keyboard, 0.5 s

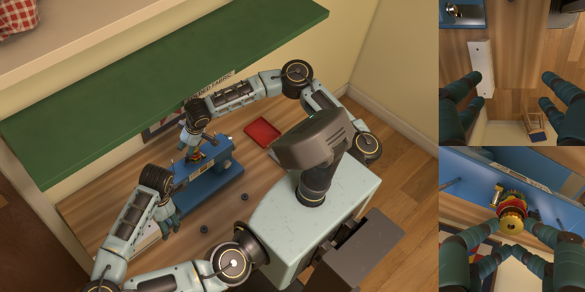R -100 1098 785, -17 97 15, -44 6 -90, 23, tips 19 -20 131, 19 19 131, -19 6 127, -19 -6 127. L -166 1052 483, -6 100 -5, 65 0 -76, 72, tips 19 44 131, 19 -44 131, -19 -45 131, -19 44 131. Base. Camera 1349, 0 81 58, 100 0 0

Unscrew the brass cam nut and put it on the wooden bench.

R> d6 f2 s17 i6 q61 l7 x14
